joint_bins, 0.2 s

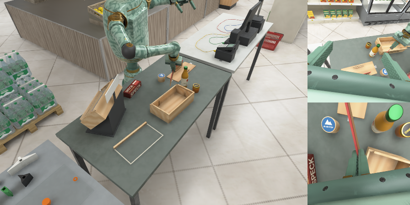R joints 79 51 -86 97 -112 90 -82, 458 -219 195, -6 28 -96, 99 16 -1, 2. L joints 71 64 -38 136 99 -80 -127, 432 175 485, 68 -54 -50, -63 -77 -3, 110. Torso joints 457. Base. Camera 805 -1423 1020, -29 68 -68, 93 37 -2

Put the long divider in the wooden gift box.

124 142 132 116 133 123 126 0 128 128 128 128 128 128 127 255 128 128 128 128
